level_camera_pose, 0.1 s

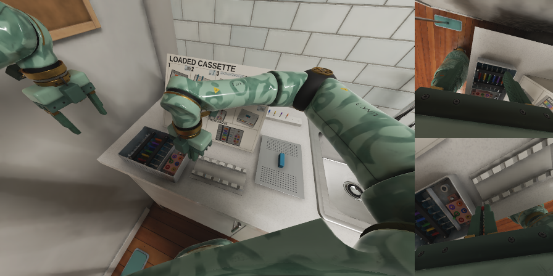R -45 372 237, 1 100 0, 84 -1 -55, 4. L -346 276 300, -1 100 -1, 37 1 93, 78. Base. Head -13 50. Camera 466, 0 77 64, 100 0 0
R489593309501600500584499445004 L414569325499600499537501593078 B500500500 E500500

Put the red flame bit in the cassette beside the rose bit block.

R474593308500600501590501457000 L414569325499600500537501593078 E501500
